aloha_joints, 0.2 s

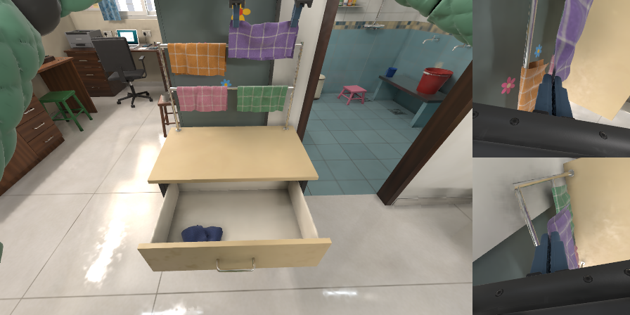R joints 111 33 -85 74 -94 90 -50, 976 -204 1299, 43 1 -90, -90 -2 -43, 2. L joints 116 17 -94 69 91 -87 -37, 970 0 1298, 44 2 -90, -90 -3 -44, 2. Torso joints 593. Base. Head 0 39. Camera 151 -2 1362, 77 0 -64, 0 -100 0
[2.031, 0.297, -1.642, 1.197, 1.583, -1.519, -0.644, 0.02, 1.939, 0.574, -1.486, 1.297, -1.647, 1.576, -0.874, 0.02, 0.593, 0.000, 0.000, 0.000, 0.002, 0.680]

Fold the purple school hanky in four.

[2.013, 0.351, -1.656, 1.302, 1.570, -1.487, -0.589, 0.03, 1.910, 0.601, -1.492, 1.380, -1.660, 1.555, -0.818, 0.03, 0.591, 0.000, 0.000, 0.000, 0.002, 0.680]
